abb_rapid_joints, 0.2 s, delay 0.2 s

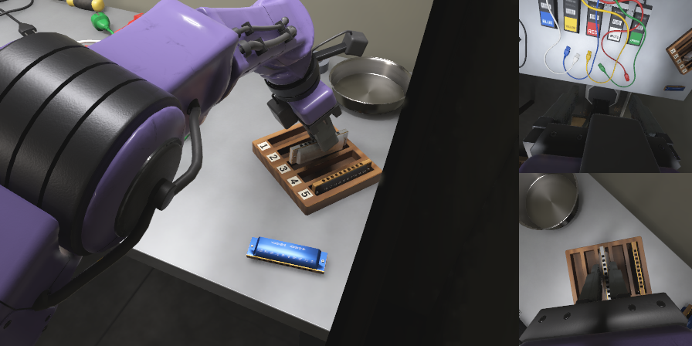R joints 123 10 15 58 124 60 38, 715 -305 57, 34 -24 -91, -58 -81 0, 18. L joints 132 -12 29 25 37 -136 75, 584 56 303, 0 0 -100, 0 -100 0, 94. Torso joints 663. Camera 211 -451 502, 63 32 -71, 43 -90 -2
T_ROB_R: MoveAbsJ [122.7,9.7,14.8,57.6,123.6,59.9,38.1], vmax, fine, tool0;
T_ROB_R: g_MoveTo 17.8;
T_ROB_L: MoveAbsJ [132.3,-11.6,28.6,25.5,36.7,-135.9,74.5], vmax, fine, tool0;
T_ROB_L: g_MoveTo 94.0;
Set_torso [662.9];

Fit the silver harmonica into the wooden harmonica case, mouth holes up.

T_ROB_R: MoveAbsJ [123.4,8.8,13.1,61.0,123.0,54.7,42.6], vmax, fine, tool0;
T_ROB_R: g_MoveTo 11.8;
T_ROB_L: MoveAbsJ [132.6,-11.4,28.5,26.0,36.6,-135.4,74.2], vmax, fine, tool0;
